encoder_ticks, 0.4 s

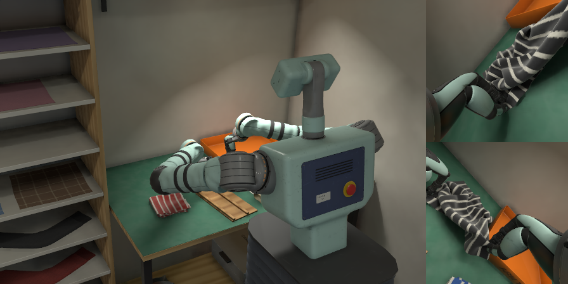R joints 67 30 -50 90 60 -100 92, 605 -57 92, 1 0 -100, 100 -1 1, 0, tips 12 26 104, 17 37 104, 4 39 104. L joints 65 38 -59 79 54 -74 79, 639 137 12, 1 0 -100, -100 1 -1, 5, tips 13 -25 104, 17 -36 103, 4 -48 104. Torso joints 197. Base. Camera -886 870 1013, 78 -44 -44, -48 -87 2
2813,2385,1482,3067,2727,905,3095,0,12,26,104,17,37,104,4,39,104,2783,2480,1382,2948,2661,1211,2946,5,13,-25,104,17,-36,103,4,-48,104,197,0,0,2048

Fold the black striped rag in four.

2813,2386,1482,3068,2727,904,3096,0,14,44,98,16,28,100,4,36,102,2782,2486,1384,2962,2660,1203,2954,0,14,-41,99,16,-28,99,4,-44,103,197,0,0,2048
